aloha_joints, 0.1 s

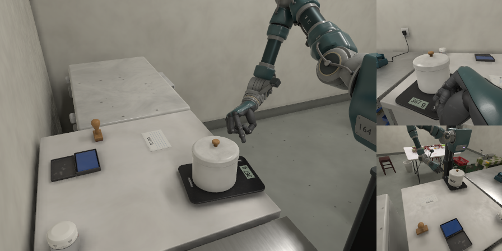R joints 22 121 -87 133 -125 -42 -128, 272 -279 82, 22 70 -67, 96 -3 28, 0, tips 21 44 80, 17 48 125, 6 44 75, -10 40 66, -22 39 60. Torso joints 717. Camera 722 382 581, -32 -80 -50, -93 37 0
[0.385, 2.114, -1.525, 2.323, -2.180, -0.731, -2.226, 0.00, 0.021, 0.044, 0.080, 0.017, 0.048, 0.125, 0.006, 0.044, 0.075, -0.010, 0.040, 0.066, -0.022, 0.039, 0.060, 0.717]

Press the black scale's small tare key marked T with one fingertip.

[0.335, 2.221, -1.561, 2.329, -2.225, -0.850, -2.099, 0.00, 0.021, 0.044, 0.080, 0.017, 0.048, 0.125, 0.006, 0.044, 0.075, -0.010, 0.040, 0.066, -0.022, 0.039, 0.061, 0.717]
